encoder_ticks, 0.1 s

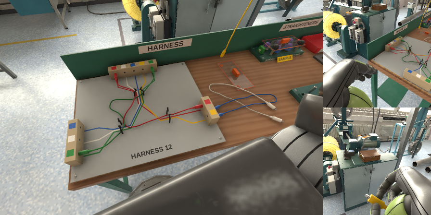R joints 147 42 -95 38 -104 91 -133, 516 -487 586, 47 20 -86, 61 -77 15, 1, tips 19 35 106, 19 56 107, 7 45 62, -10 43 55, -22 42 51. L joints -34 109 31 60 160 -96 -42, 395 456 258, -34 -51 -79, -77 64 -8, 96, tips 15 12 123, 21 -106 124, 4 -106 125, -13 -107 122, -28 -104 102. Torso joints 410. Base. Head -23 57. Camera 87 -27 486, 51 -21 -84, -39 -92 0
3718,2523,964,2480,865,3084,529,1,19,35,106,19,56,107,7,45,62,-10,43,55,-22,42,51,1660,3286,2402,2734,3867,951,1570,96,15,12,123,21,-106,124,4,-106,125,-13,-107,122,-28,-104,102,410,0,0,2048,1788,2693

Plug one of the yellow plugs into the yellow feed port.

3721,2530,961,2512,862,3103,562,0,21,56,94,24,34,87,7,45,63,-10,44,55,-22,42,50,1660,3286,2402,2734,3867,951,1570,96,15,12,123,21,-106,124,4,-106,125,-13,-107,122,-28,-104,102,410,0,0,2048,1789,2692
